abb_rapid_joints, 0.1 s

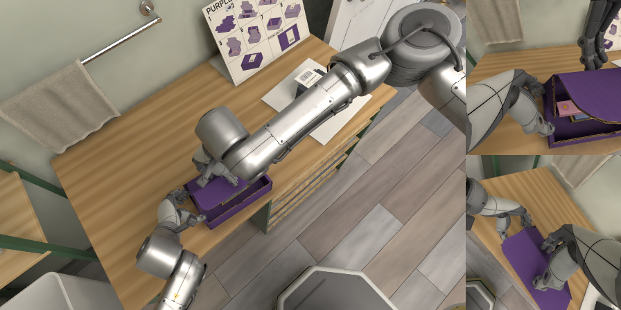R joints 95 31 -88 100 81 -71 74, 611 58 999, -35 -11 -93, 89 26 -37, 65, tips 12 11 134, 25 92 136, 6 91 135, -11 92 131. L joints 39 56 -56 115 38 -50 86, 638 158 890, -4 -52 -85, -99 -6 8, 70, tips 12 -8 134, 25 -95 135, 6 -94 136, -11 -94 131. Torso joints 734. Base. Camera 365 145 1627, 40 -21 -89, -62 -78 -9
T_ROB_R: MoveAbsJ [94.9,31.1,-88.0,99.8,80.8,-70.7,73.8], vmax, fine, tool0;
T_ROB_R: g_MoveTo 64.9;
T_ROB_R: Set_thumb [12.0,10.5,133.7];
T_ROB_R: Set_index [24.8,92.2,136.0];
T_ROB_R: Set_middle [6.4,91.1,135.3];
T_ROB_R: Set_ring [-10.9,91.9,130.8];
T_ROB_L: MoveAbsJ [39.3,56.1,-56.0,115.1,38.3,-50.1,86.0], vmax, fine, tool0;
T_ROB_L: g_MoveTo 69.9;
T_ROB_L: Set_thumb [11.6,-8.1,134.2];
T_ROB_L: Set_index [24.9,-94.6,135.3];
T_ROB_L: Set_middle [6.4,-93.7,135.6];
T_ROB_L: Set_ring [-11.0,-94.3,131.4];
Set_torso [734.3];
Set_base [0.0,0.0,0.0];

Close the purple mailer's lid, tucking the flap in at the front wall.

T_ROB_R: MoveAbsJ [95.1,30.1,-90.5,104.0,73.8,-72.0,91.7], vmax, fine, tool0;
T_ROB_R: g_MoveTo 64.1;
T_ROB_R: Set_thumb [11.8,11.3,133.8];
T_ROB_R: Set_index [25.0,91.3,135.6];
T_ROB_R: Set_middle [6.3,90.5,135.3];
T_ROB_L: MoveAbsJ [38.5,55.6,-56.0,114.9,36.7,-49.8,86.3], vmax, fine, tool0;
T_ROB_L: g_MoveTo 68.6;
T_ROB_L: Set_thumb [11.6,-9.3,133.9];
T_ROB_L: Set_index [24.9,-94.5,136.3];
T_ROB_L: Set_middle [6.3,-93.9,135.6];
T_ROB_L: Set_ring [-11.0,-94.5,131.4];
Set_torso [732.9];
Set_base [-0.1,0.0,0.0];
